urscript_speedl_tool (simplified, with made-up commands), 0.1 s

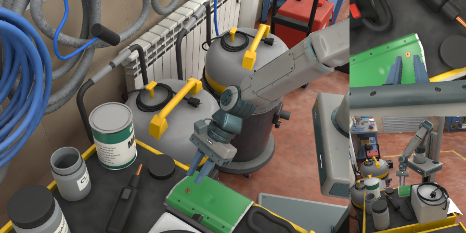R 53 763 546, -45 81 -38, -64 0 77, 20. Camera 1760, 0 71 71, 100 0 0

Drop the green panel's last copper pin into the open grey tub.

speedl(in_tool([0.001, 0.002, 0.087, 0.00, 0.00, 0.00]), a=5)
rq_move(209)
